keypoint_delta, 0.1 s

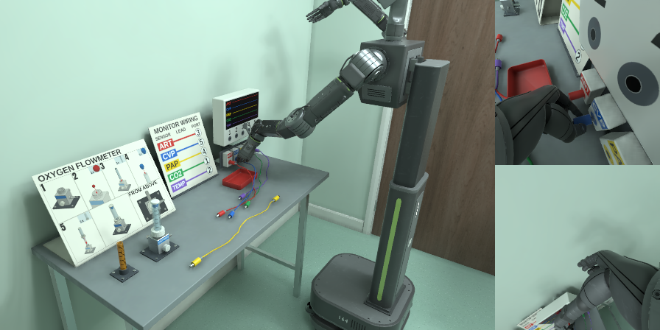R 327 25 1948, -78 34 -53, -40 40 83, 81, tips 13 -10 103, 18 89 104, 3 90 105, -11 90 102, -24 88 86. L -28 685 1642, -24 77 59, 50 -42 76, 4, tips 10 -28 103, 13 -51 106, 5 -38 53, -9 -36 47, -18 -35 43. Base. Camera 736, 1 40 92, 100 -1 0

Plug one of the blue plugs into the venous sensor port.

R499501501 L499500503497501496501497503t500501500i500499500m500501500r500500500l500500500 B500500500
